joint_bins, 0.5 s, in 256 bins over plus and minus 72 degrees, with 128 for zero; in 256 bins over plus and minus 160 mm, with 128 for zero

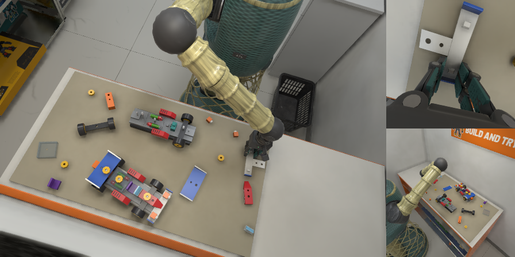R joints 122 3 55 112 -66 -51 -94, 561 163 29, 1 0 -100, 6 -100 0, 29. Torso joints 603. Base. Camera 1020 -96 1083, -42 -1 -91, -26 96 11

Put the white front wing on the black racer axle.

139 129 127 129 142 128 163 0 128 128 128 128
